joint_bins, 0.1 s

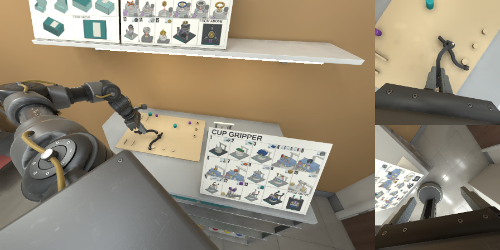R joints 134 30 -119 93 -84 36 145, 528 -288 376, 0 0 -100, 0 -100 0, 110. L joints 101 100 -117 102 -58 6 -125, 333 612 66, 27 -19 -94, -59 -81 0, 9. Torso joints 819. Base. Head 44 44. Camera 109 57 638, 52 49 -70, 69 -73 0

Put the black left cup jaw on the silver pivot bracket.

128 128 128 128 128 128 128 255 128 121 129 140 130 115 161 1 128 128 128 128 128 128
